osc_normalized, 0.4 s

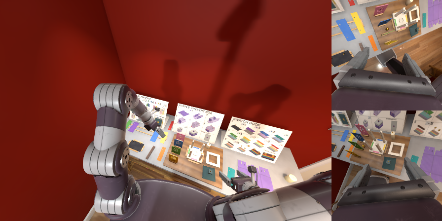R 268 -301 290, 65 20 -73, 25 -97 -4, 94. L 432 137 344, 5 -41 -91, -63 -72 29, 94. Base. Camera 25 17 969, 70 12 -71, 18 -98 0

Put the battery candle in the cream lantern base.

[-0.009, 0.002, 0.003, 0.000, 0.000, 0.000, -1.00, -0.009, 0.002, 0.004, 0.000, 0.000, 0.000, -1.00, -0.199, -0.225, 0.213]
